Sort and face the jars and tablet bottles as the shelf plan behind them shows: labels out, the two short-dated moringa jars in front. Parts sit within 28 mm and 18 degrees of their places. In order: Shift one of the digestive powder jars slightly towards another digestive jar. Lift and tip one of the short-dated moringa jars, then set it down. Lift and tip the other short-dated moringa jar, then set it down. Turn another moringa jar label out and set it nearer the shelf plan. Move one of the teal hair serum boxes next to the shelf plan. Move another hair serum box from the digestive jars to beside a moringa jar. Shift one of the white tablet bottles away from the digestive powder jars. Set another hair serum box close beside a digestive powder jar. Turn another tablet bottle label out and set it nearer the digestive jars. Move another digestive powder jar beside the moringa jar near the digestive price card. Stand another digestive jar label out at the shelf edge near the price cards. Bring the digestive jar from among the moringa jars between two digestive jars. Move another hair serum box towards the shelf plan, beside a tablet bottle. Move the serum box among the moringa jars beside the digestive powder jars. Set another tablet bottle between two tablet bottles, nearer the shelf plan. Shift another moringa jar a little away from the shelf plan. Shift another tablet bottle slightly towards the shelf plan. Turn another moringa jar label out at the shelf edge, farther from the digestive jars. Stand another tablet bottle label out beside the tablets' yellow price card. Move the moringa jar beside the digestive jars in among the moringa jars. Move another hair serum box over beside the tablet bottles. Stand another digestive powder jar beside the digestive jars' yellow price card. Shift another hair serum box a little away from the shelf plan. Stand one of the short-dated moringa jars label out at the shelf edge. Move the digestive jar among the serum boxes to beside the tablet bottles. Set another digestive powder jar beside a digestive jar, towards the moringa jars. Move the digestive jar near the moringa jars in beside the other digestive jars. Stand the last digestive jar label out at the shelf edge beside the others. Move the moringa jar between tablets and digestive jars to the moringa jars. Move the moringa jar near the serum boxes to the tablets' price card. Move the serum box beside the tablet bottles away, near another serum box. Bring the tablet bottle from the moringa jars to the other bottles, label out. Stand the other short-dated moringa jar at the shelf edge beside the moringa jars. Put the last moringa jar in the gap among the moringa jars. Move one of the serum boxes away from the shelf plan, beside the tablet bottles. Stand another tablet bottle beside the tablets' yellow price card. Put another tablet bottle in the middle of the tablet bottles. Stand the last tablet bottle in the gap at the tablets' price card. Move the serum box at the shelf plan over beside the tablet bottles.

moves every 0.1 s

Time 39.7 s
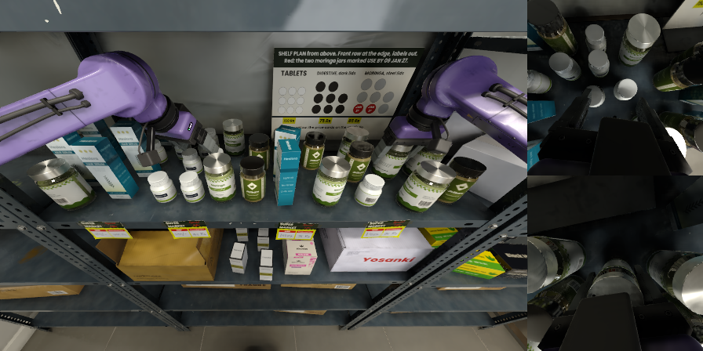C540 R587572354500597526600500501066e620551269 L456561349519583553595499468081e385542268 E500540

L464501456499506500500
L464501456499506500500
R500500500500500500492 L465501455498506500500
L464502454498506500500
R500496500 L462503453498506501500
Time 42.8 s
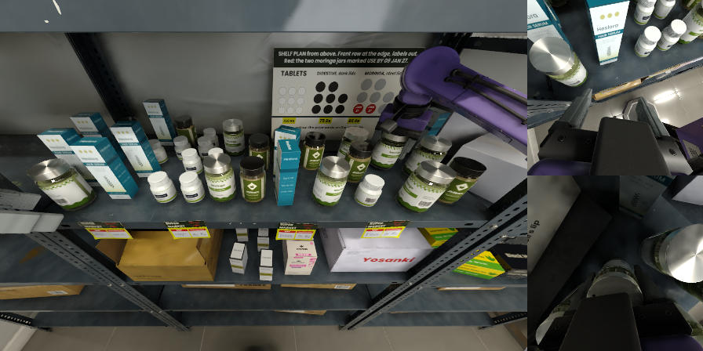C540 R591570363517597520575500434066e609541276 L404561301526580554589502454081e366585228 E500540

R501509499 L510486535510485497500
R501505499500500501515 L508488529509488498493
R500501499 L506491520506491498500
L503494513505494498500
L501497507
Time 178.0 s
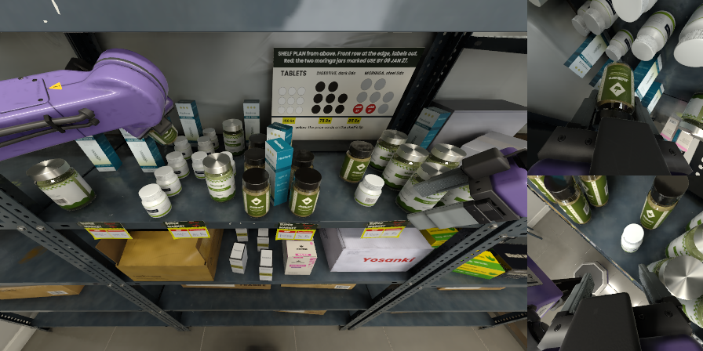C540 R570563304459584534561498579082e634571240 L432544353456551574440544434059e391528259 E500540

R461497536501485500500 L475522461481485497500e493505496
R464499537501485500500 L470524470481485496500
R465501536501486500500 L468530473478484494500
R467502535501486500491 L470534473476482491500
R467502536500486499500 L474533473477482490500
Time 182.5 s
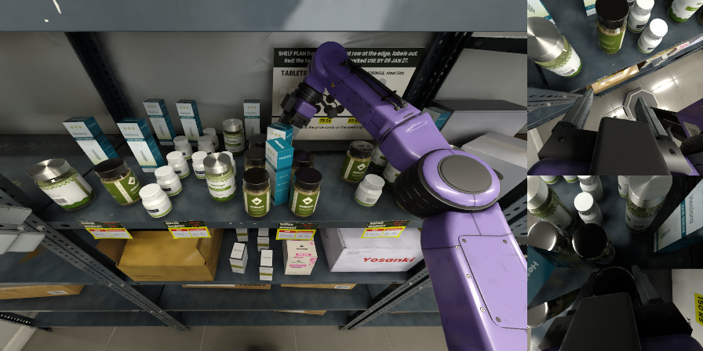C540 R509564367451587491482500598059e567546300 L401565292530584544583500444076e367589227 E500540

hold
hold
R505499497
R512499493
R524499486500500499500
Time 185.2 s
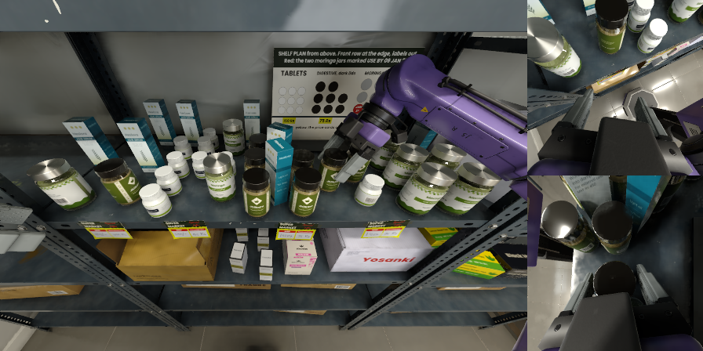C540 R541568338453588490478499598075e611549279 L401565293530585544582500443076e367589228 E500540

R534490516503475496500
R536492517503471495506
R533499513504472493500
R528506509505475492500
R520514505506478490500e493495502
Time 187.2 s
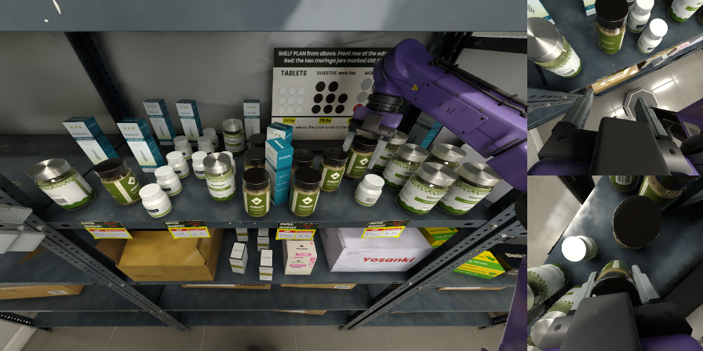C540 R561568346483597480423500564059e601543285 L401565293530585544582500443076e367589228 E500540

hold
hold
hold
R500499500
hold
hold
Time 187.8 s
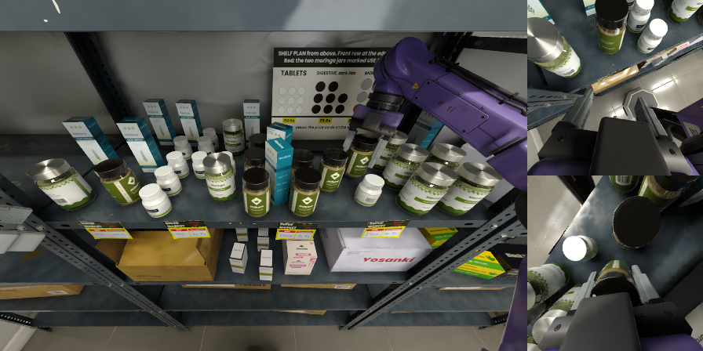C540 R561567346483597480423500564059e601543284 L401565293530585544582500443076e367589228 E500540

hold
R496500503
R490501507
R478502516500500501500 L499500500
R467502523
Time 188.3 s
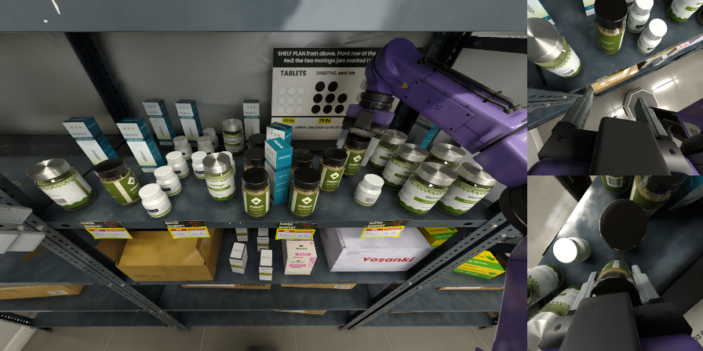C540 R556568350483596480423500563059e598543287 L401565293530585544582500443076e367589228 E500540

R454501526
R445500524501500501500
R441499516
R442499508
R447500501501500499500 L502500501499497500500e500494497
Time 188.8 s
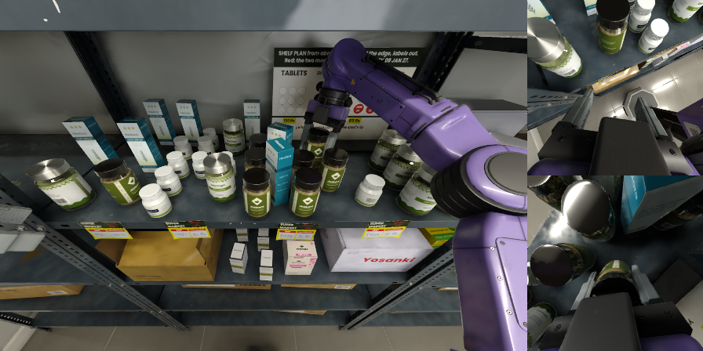C540 R532568357482596480423499563059e578542296 L401565293530585544583500444076e367589227 E500540

R454502498 L505501505497494500500
R465504498500501499500 L509503513494487500500
R476507499 L513505520490480500500
R488510500 L517506527487473499500
R497511500500500500500 L519506529486470499500
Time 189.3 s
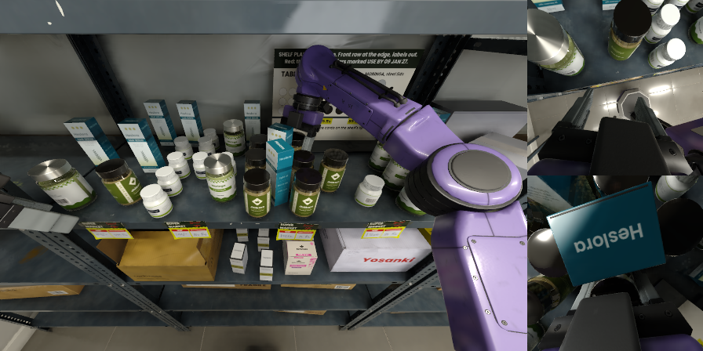C540 R519572357483597480423500564059e569542298 L406567301519590539595493469076e366582231 E500540

R501508500 L518505527487472499500
R502503499500500500517 L515504521489477500506
L510503514492484499500
R499500499 L505502509495489499500
hold
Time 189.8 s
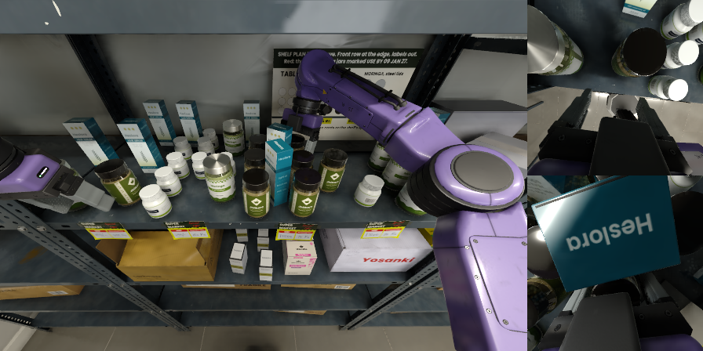C540 R519573357483597480423500564076e570543298 L411569309510595529600490499082e366570240 E500540

L501500502
hold
hold
hold
hold
R503499504501502501500 L501500502499498500500
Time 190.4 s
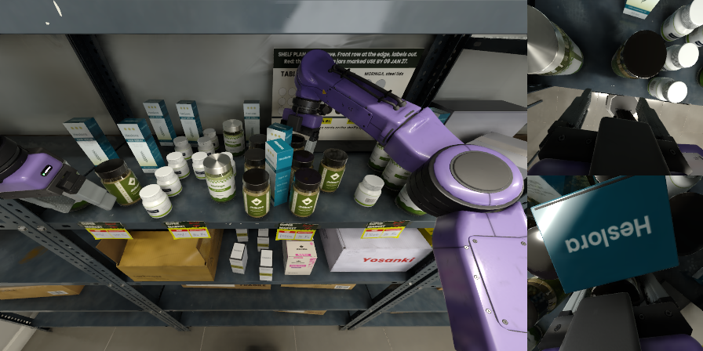C540 R519573357483597480423500564076e569543298 L411569309510595529600490500082e366569240 E500540

R507497508501504502500 L503501505498494501500
R514495514501509504500e505506501 L508502510495488501500
R521494516501513506500 L512503516492482500500
R532493512501516509500 L516504521489477500500
R540491505501518510500 L517505525487473500500
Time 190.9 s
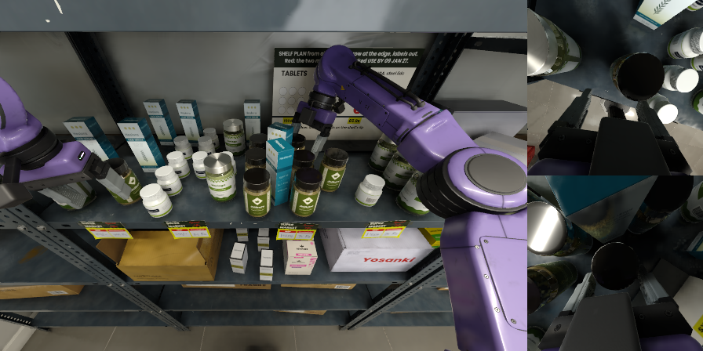C540 R528570362472595486436493576076e575544298 L415570315503598520596492525082e369562247 E500540

R548489495500520511500 L514506525487472500500
R551487488500521512500 L508506524488473499500
R547487482500521512500 L500506521490476499500
R540488478499520511500e556508466 L494506517492480499500
R534487471499521511500e554511461 L492506512494485500500
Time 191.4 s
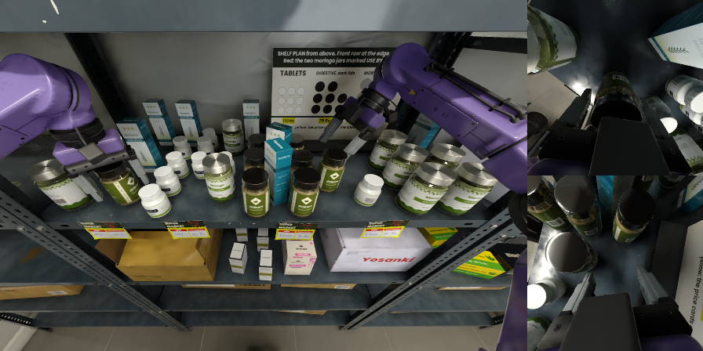C540 R548565356453588498465484592076e601544285 L417573325500600503580499560082e375551258 E500540

R531485465498522512500e553514454 L493505508496491500500
R529485462499523512500e549515451 L497503504498495500500
R529486461499523511500e543519451 L499501500500498500472
R529488460500523510500
R530490458500524509500
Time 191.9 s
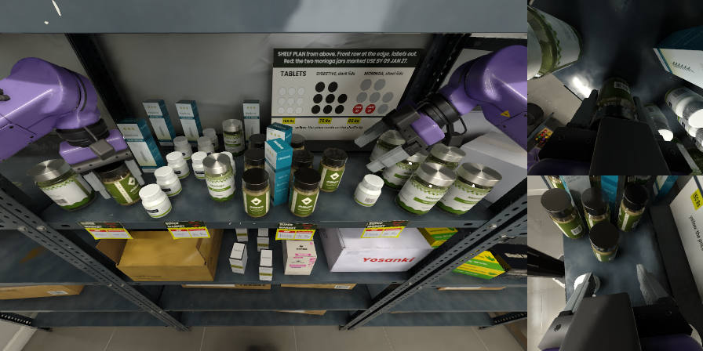C540 R562559339441579518504481598076e623553264 L415574327500600500576500565060e376550260 E500540

R533491455500526508500
R535489453500527506500 L500500500
R535486456500525503500 L500500500500500500493
R532484461498523501500 L500499500
R531486463495522499500 L499495501
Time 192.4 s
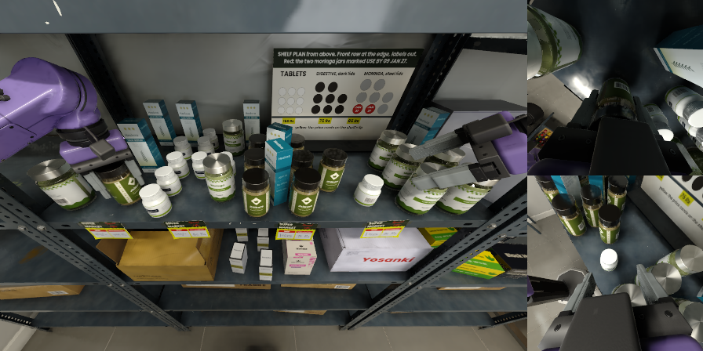C540 R577553320446574541543482589076e633568243 L415574327500600500576500565059e376550260 E500540

R532490463493522498500 L499491501
R531498463492521498500 L500489500
R529506465492519498500 L501490499
R527517466490519499500 L501492499
R526525467489519500500
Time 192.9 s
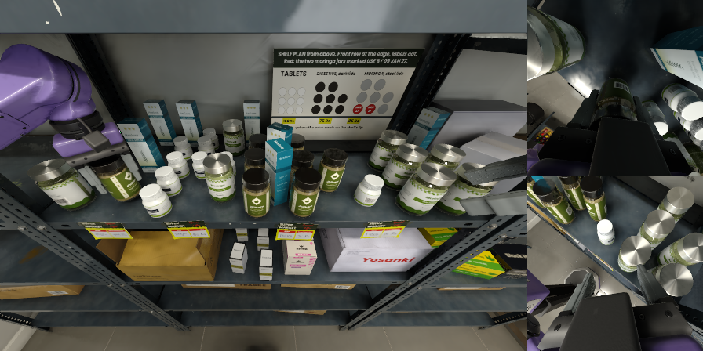C540 R590556304461580546569492572076e634578235 L415570327500600500576500565059e377548260 E500540

R523527471490518500500
R519525476491515500500
R513518482493510500500 L500500500
R509512488495507500500
R505506494
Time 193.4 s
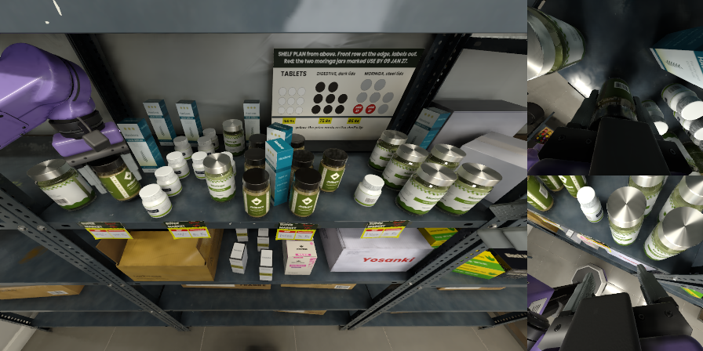C540 R597565295469584544581500558076e633588228 L415570327500600500576500565059e377548260 E500540

hold
hold
hold
L501500494500502500500
L503499487500504500500
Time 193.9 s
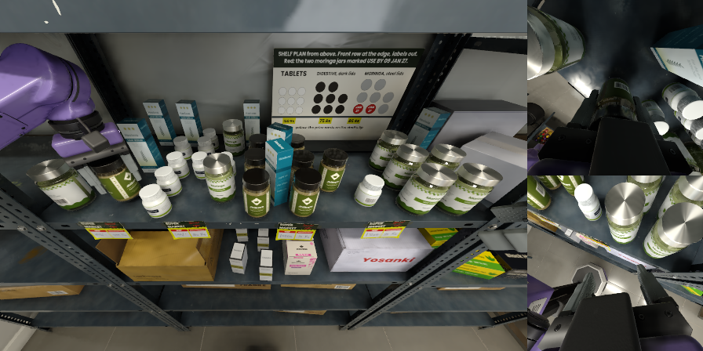C540 R597565294469585543581500558076e633588227 L416570326500600500576500565059e377548259 E500540

L506499472500508500500
L509498460501512500500e488511480
L514498451501515500500
L520498450500517500500
L527498456499517500500
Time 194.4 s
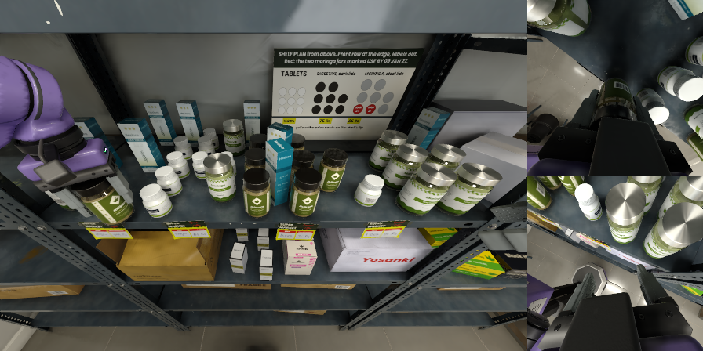C540 R597565294470585543581500558076e633588228 L422570308500600502588499547059e373552251 E500540

L535498465499516500500
L548498476499517500500
L561499483498518500500e518476523
L572500491498519500500e528470535
L578500496499520500500e536468542
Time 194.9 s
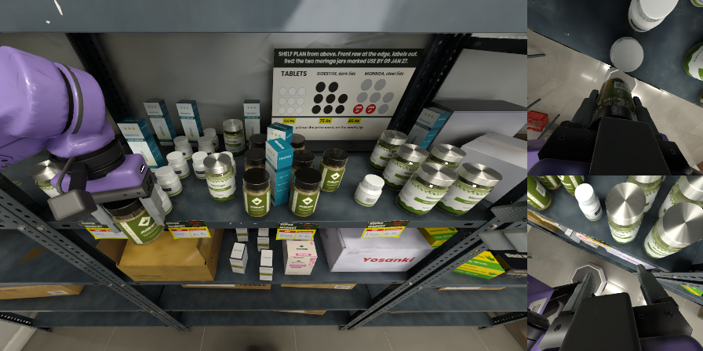C540 R597565294470585544581499558076e633588228 L446569298499600500598501522059e378544256 E500540

L580500499500520500500e544468544
L581499499500520499500e550472544
L580499499500520499500e555476542
L579499499500520499500e559481540
L579499499500520499500e563485537
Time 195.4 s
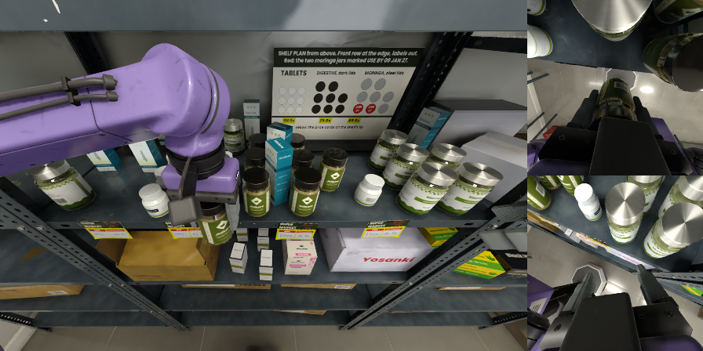C540 R597565294470585543581499558076e633588228 L481569298498600500600502491059e400531275 E500540

L579500499500520499500e566490533
L580500499501520499500e569494528
L580500499501520499500e572499523
L579500500501519498500e573503518
L577501502501519498500e573507512
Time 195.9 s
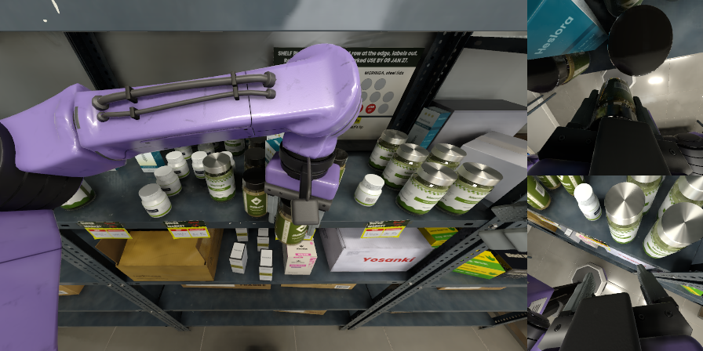C540 R597565294470585543582499558076e633588228 L516569299498600501592502462059e431528287 E500540

L569501506501518498500e567511507
L559502510501516498500e559514504
L546501517500514498500
L536501524500514498500
L525502534500514499500
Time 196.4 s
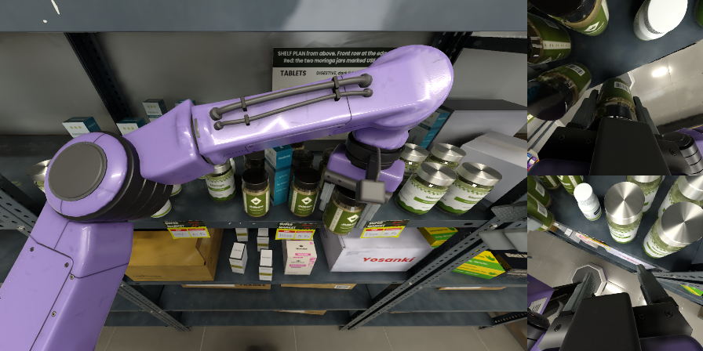C540 R597565294470585543581500558076e633588228 L539569305500600501580501441059e457534289 E500540

L517504540500513499500
L510506539499511500500e524521503
L504507531499508500500
L501509518500505500500
L499511508
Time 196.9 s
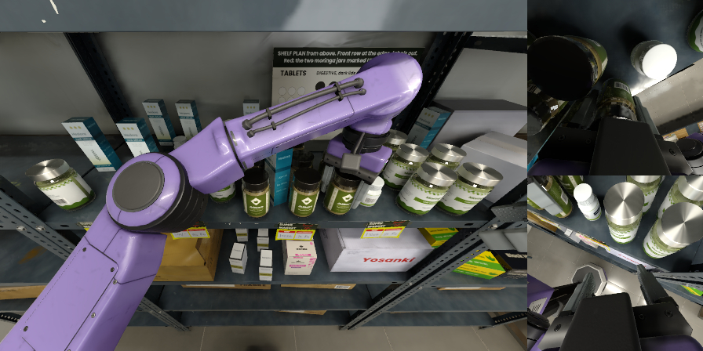C540 R597565294469585543581500558076e633588227 L542573319500600500572500430059e467541290 E500540

hold
L500504500500500500517
L500501500
hold
hold
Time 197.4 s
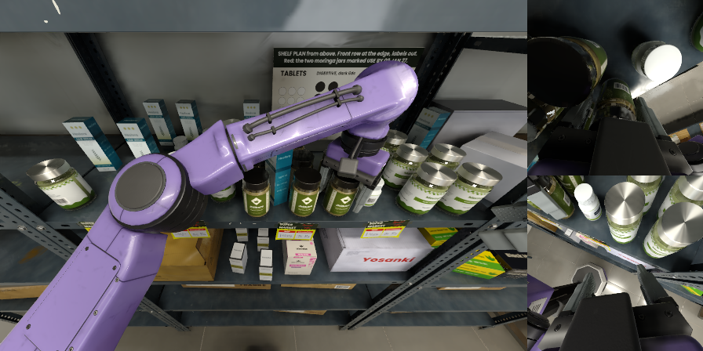C540 R597565294469585543581500558076e633588228 L542574319500600500571500430076e466542291 E500540

hold
L500496500503501498500
L501492501506501495500
L502486502512502491500
L502482503517503488500e470495508
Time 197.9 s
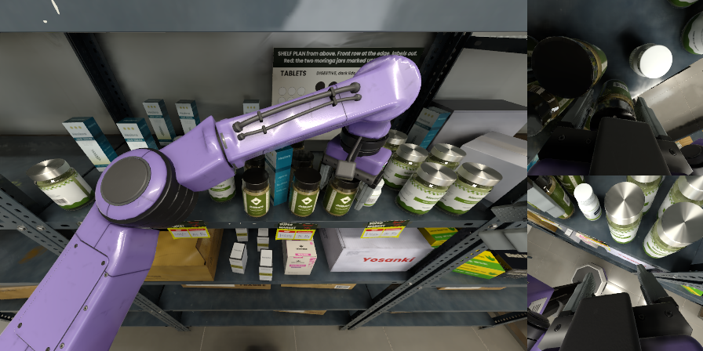C540 R597565294469585543581500558076e633588228 L543571320507599510570502429076e463541292 E500540

L501480502521503487500e468495508
L500480501522503488500e471495506
L498476498520503491500e476491501
L496472496517503494500e482488497
L493469493513502496500e484486494
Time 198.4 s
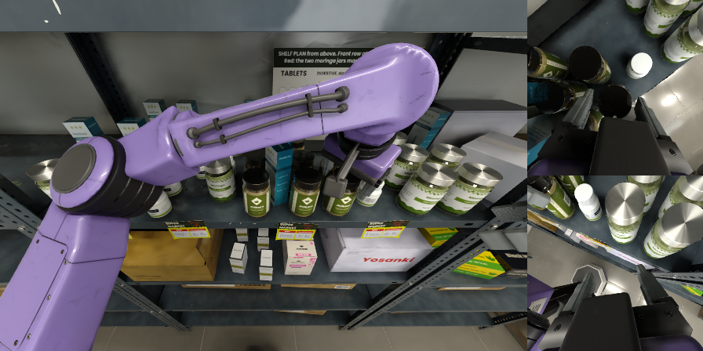C540 R597565294469585543581500558076e633588228 L542561319522590538568514428076e451537293 E500540

L488471490509502498500e484486493
L481476487e480488494
L472483486502500499500
L459491483500499499500
R498500500 L446497481499498499500e447496495
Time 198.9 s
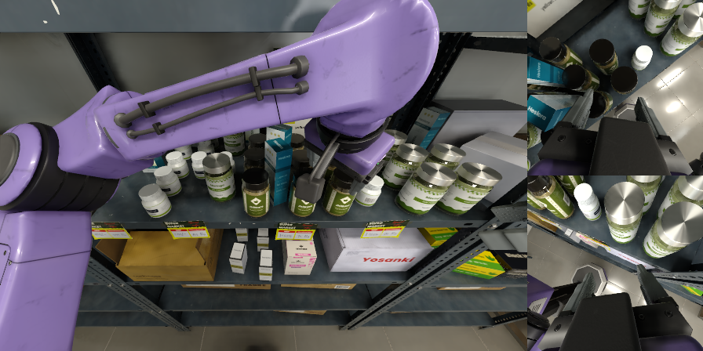C540 R597565294469585543581500558076e633588228 L533552314525586544568517428076e439532291 E500540

R494500500500501500500 L439501480498497499500e442500494
R486500501499503500500 L439501482498497499500e443504492
R474501502498506499500 L442502486498497499500e446505489
R462502504496509499500 L444503489498497499500e448509487
R447503506495512499500 L445504492498497500500e450512486
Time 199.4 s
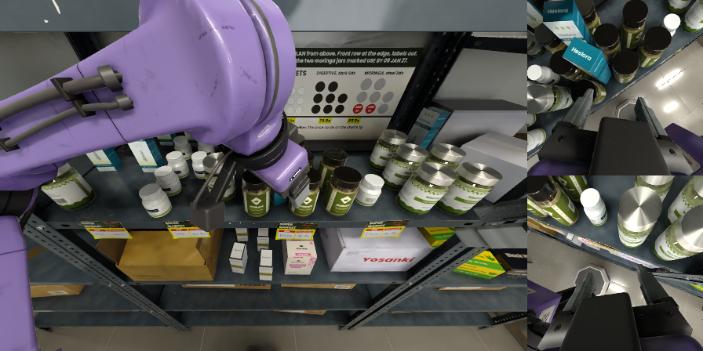C540 R587565295474586543586501551076e633585230 L504553306525586544571514431076e414534287 E500540

R436503507494514500500 L443505493498497499500e449516483
R428503507494516500500 L436507492498497499500e444521477
R425503507494517499500 L428509491498497498500e438528468
R424503507494517499500 L423509490498497498500e437534460
R425503507494516500500 L422509490498496498500e441538453
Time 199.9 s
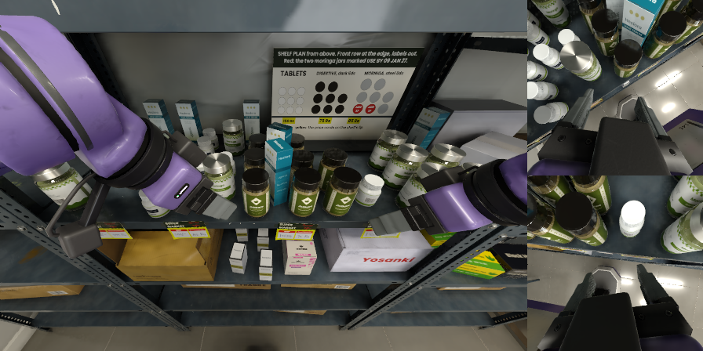C540 R558567298485590540595503530076e631561246 L478555302526586543574511434076e388545275 E500540

R425503507495516501500 L423510490497496498500e448541447
R426503508495517501512 L424510490497496498500e455543442
R426503508495517500500 L425509490498497498500e463544437
R426503507495517500500 L424509490498497498500
R428504507495516501500e431455532 L423510489498496497500
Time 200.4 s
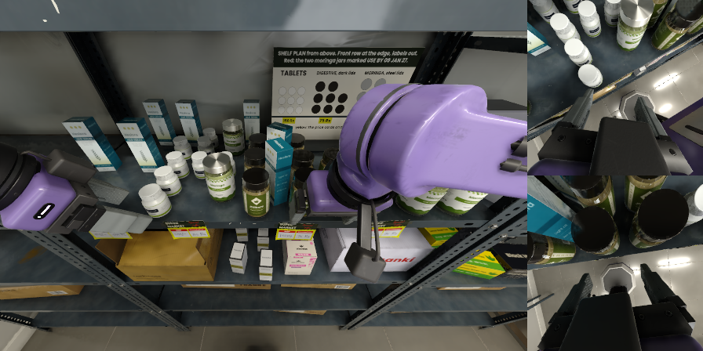C540 R525568301496594534600503504088e608531265 L444559298528586543578506438076e368564248 E500540

R432503507496515501500e432465526 L422510489499496497500
R440503507497514501500e437475521 L425510490499496497500
R447502508497512501500 L430509492499497498500
R454501509498511502500 L440508493499497498500
R460501510498510502500 L450506495499498499500
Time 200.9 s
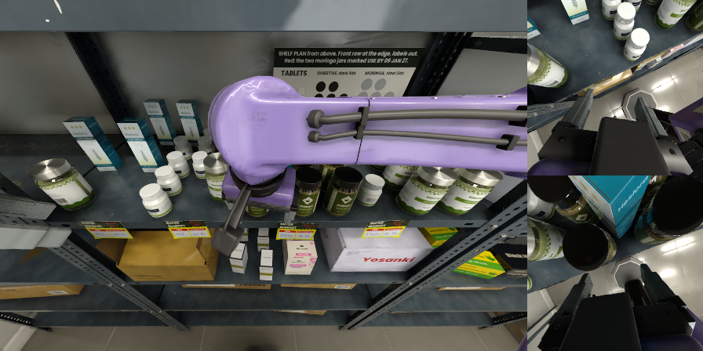C540 R497570305503596529598503480088e580519274 L410564293530585544582501442076e367580223 E500540

R470501508499508501500e466495506 L465505496499498499500
R480500506499505501500 L477503498
R490499504 L489502499
R497499502500501501500 L496500500
hold
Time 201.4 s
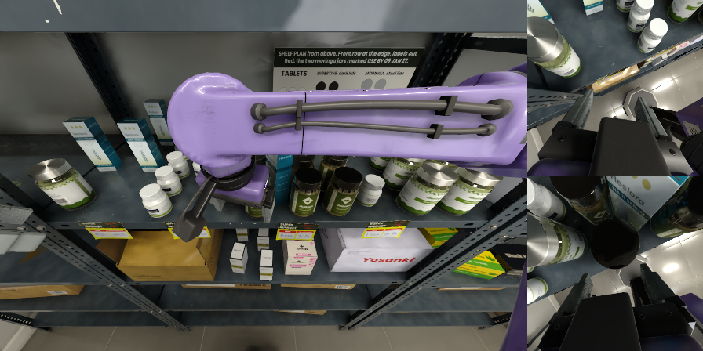C540 R490570307504596527597503474088e570518275 L401565293530585544582500443076e368583218 E500540

hold
hold
R495500501500501500500
R489501502499503500500
R476502506498506500500
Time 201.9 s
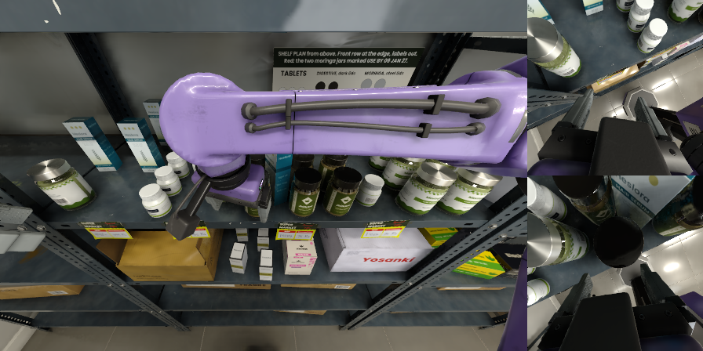C540 R487570307504596527596503472088e568517276 L401565293530585544582500443076e367583218 E500540

R466503510498509500500e460502504
R462503517499509500500e455506506
R466503524499509500500e458510508
R475503532499508500500e464512509 L500500500
R484503537500507500500e469514510
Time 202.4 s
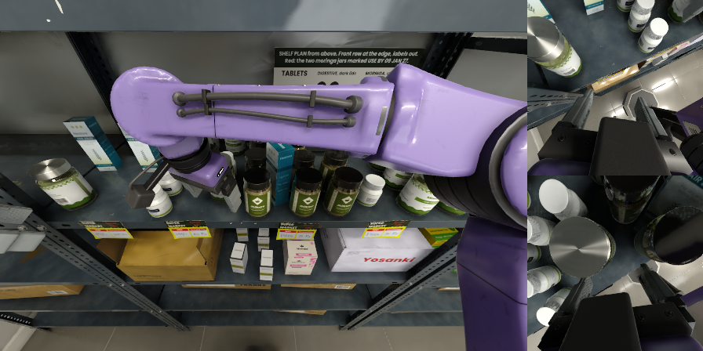C540 R473571317509597523591502459088e550520278 L402565293530585544582500443076e368583218 E500540

R496503540500507499500e477515511
R504502538500507498500e484514510
R508501530500506498500e492510508
R507501520501504499500
R505500510
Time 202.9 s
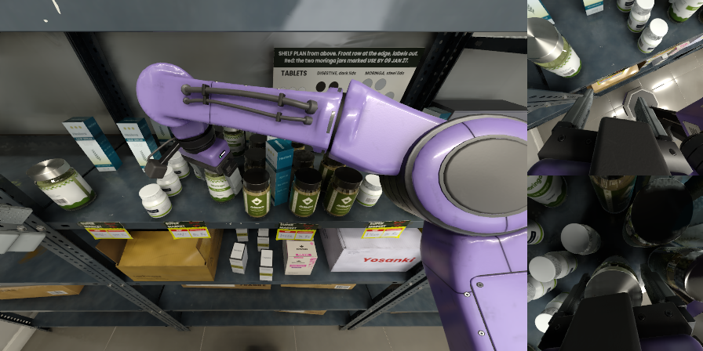C540 R474572330513597522587500451088e543526282 L402565292530585544582500443076e368583218 E500540

R503500504
hold
hold
hold
R500500500500500500472
hold
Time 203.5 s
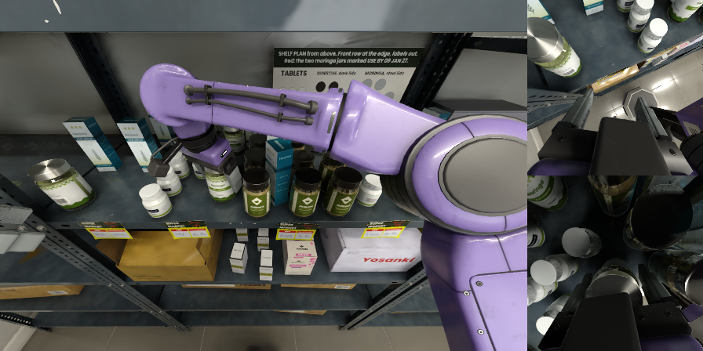C540 R474572331513597523587500451067e543526282 L402565292530585544582500443076e368583218 E500540

hold
hold
R500497500
R500493500
R500490500500500500490
R500489500
